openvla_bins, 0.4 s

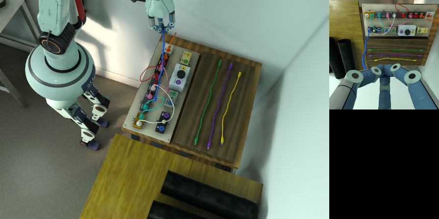R -8 -276 1014, 6 46 89, 74 -62 27, 0, tips 0 -5 147, 5 3 147, -6 5 148. Base. Camera 2196, 8 -42 -90

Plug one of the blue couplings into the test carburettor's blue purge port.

128 128 128 128 128 128 53 128 128 128 128 128 128 128 128 128 134 132 128
